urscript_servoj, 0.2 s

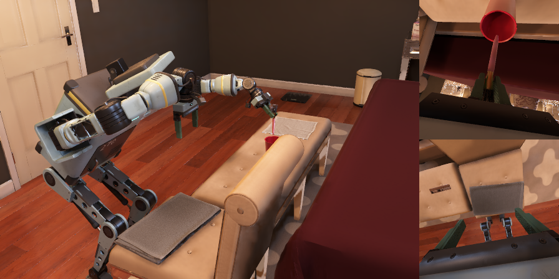R joints 154 12 -86 82 113 -102 73, 518 -11 931, 0 0 -100, 0 -100 0, 110. L joints 100 77 -53 65 111 -51 141, 643 633 781, 75 -21 -63, 26 96 0, 20. Torso joints 193. Camera 1291 -1218 1546, -44 79 -42, 88 47 -4
servoj([2.6882, 0.2021, -1.5029, 1.4298, 1.9676, -1.7718, 1.2827]) # right
rq_move(0) # right
servoj([1.7386, 1.3493, -0.9276, 1.1428, 1.9304, -0.8921, 2.4581]) # left
rq_move(208) # left
set_torso([0.193])

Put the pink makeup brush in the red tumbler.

servoj([1.7040, 1.3391, -0.9279, 1.1345, 1.9478, -0.8611, 2.4352]) # left
rq_move(221) # left
